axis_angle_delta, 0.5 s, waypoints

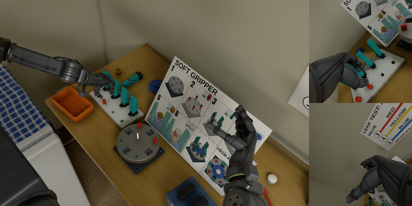R 514 -230 443, 17 97 17, 98 -15 -15, 81, tips 13 -10 103, 18 89 104, 3 90 105, -11 90 102, -24 88 86. L 510 279 100, 7 -2 -100, -97 23 -7, 28, tips 13 -19 105, 20 -59 106, 5 -59 105, -8 -34 55, -18 -33 50. Base. Camera 118 -403 998, 43 45 -78, 72 -69 0

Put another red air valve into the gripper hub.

right position: 0.0 0.0 0.0; rotation: 0.84 0.54 -0.07 0.1
left position: 0.0 2.8 -3.5; rotation: 0.59 -0.07 0.80 0.2; gripper: 2.8; thumb: 0.0 0.0 0.0; index: 0.0 -0.1 0.0; middle: 0.0 0.0 0.0; ring: 0.0 0.0 0.0; little: 0.0 0.0 0.0
base: 0.0 0.0 0.0
